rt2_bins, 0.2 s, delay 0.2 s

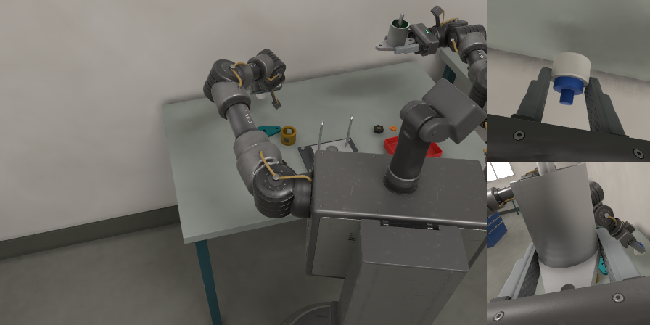R 680 -61 356, -35 94 0, 94 35 0, 58. L 759 365 82, 61 22 -76, -34 94 0, 37. Base. Camera -578 223 1172, 66 11 -74, 12 -99 -4

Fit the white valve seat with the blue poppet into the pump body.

0 128 128 128 128 128 128 142 100 98 146 128 128 128 188 128 128 128
